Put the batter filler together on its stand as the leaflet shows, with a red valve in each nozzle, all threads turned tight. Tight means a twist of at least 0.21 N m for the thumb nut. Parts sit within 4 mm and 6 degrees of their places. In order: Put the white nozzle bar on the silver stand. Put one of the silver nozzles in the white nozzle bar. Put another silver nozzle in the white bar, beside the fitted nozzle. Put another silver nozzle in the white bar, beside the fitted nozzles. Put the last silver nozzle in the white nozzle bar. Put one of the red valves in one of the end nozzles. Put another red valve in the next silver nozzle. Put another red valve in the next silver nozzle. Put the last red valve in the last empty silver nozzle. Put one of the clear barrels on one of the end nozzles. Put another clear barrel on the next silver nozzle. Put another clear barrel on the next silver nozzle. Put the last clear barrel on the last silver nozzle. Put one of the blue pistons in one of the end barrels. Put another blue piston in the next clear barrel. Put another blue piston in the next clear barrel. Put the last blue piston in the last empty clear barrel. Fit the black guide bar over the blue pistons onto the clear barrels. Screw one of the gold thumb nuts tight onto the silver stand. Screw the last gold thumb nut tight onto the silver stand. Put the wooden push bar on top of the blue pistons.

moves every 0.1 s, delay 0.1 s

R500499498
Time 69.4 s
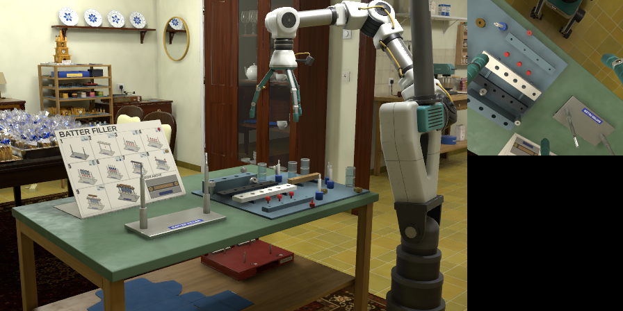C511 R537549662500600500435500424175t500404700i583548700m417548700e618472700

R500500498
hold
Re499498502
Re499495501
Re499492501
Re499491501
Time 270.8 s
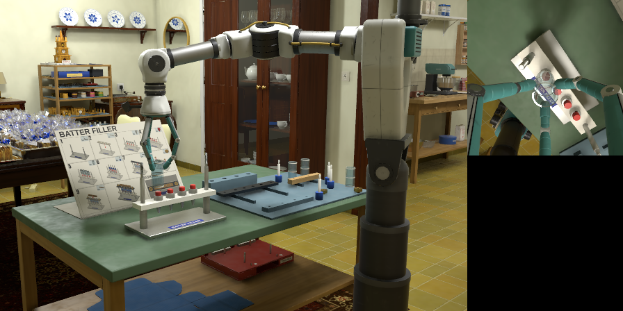C511 R444581619500600501543499590030t500478699i519511699m482510699e524491655

hold
R501499499500500500500
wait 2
R501500499
R502502499
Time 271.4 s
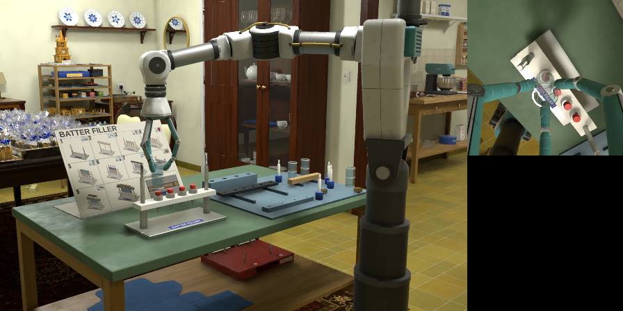C511 R444581619500600501542500591030t500478699i519511699m482511699e524491655

R502504499500500501500
R502506499
R502507499
R502508499
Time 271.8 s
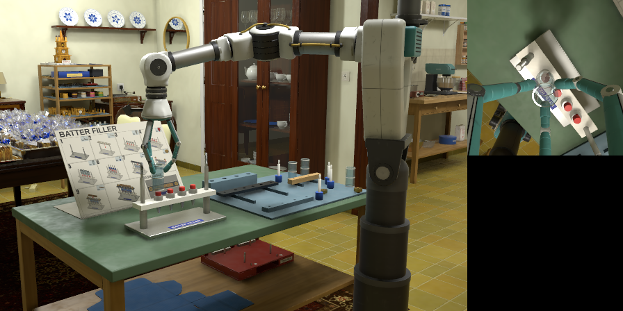C511 R444583620499600500543500591030t500478699i519511699m482511699e524492656

R501508499
R501509499
R501509498
R501509498
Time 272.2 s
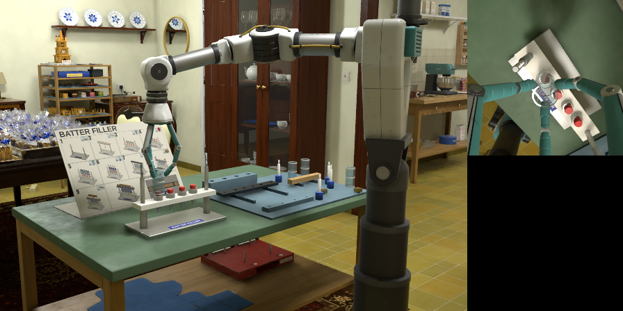C511 R444586620499600500542500591030t500478699i519511699m482511699e524493656

R501509498t501511497m513492496
R501509499
R501507499
hold
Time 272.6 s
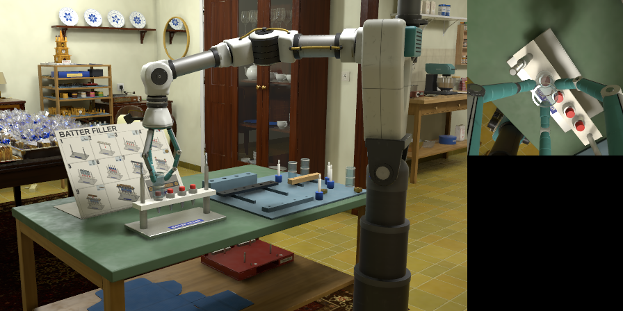C511 R444589620499600500542500591030t500478699i519511699m482510699e524495656

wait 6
R501499499
hold
hold
Rt500506499i492496498m506496498
Rt500500501i500500501m500500501
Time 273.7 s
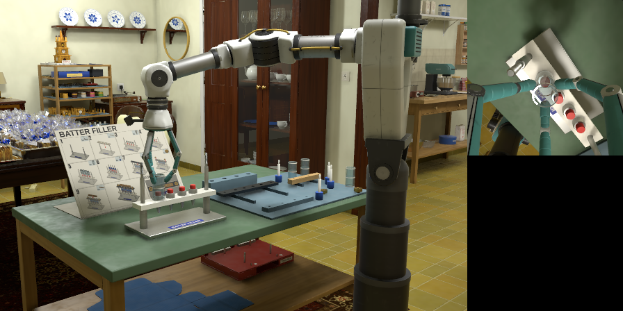C511 R444590620499600500542500591030t500478699i519511699m482510699e524496656

Rt500499500i501500500m499500500
Rt500498500i501500500m499501500
Rt500498499i502501499m499501499
Rt500498500m498501500
Rt500495500i505503500m495503500
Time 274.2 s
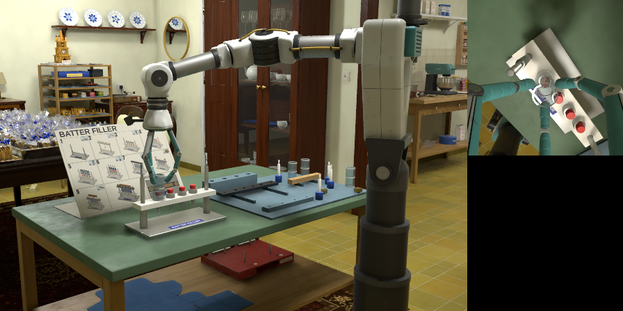C511 R444590620499600500542500591035t500476699i521512700m480512700e524496656

Ri504502500m495503500
hold
hold
R500492499
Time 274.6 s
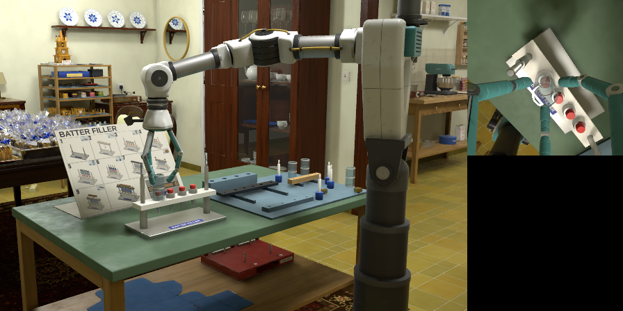C511 R444590620499600500542500591045t500471699i525514699m475514700e524496656

R500479499
R497466504
R493458515
R491458526
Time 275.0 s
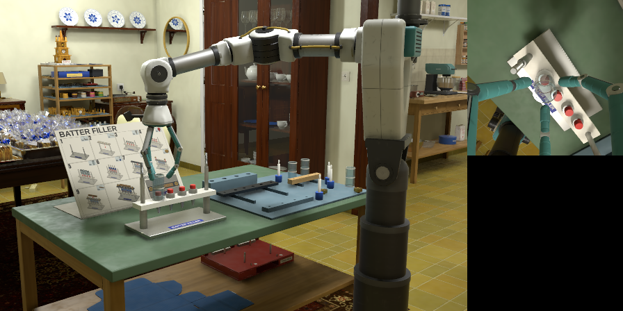C511 R444586620499600500542500591046t500471699i525514699m475515700e525494656

R494463534
R502470540
R513478544
R525487548
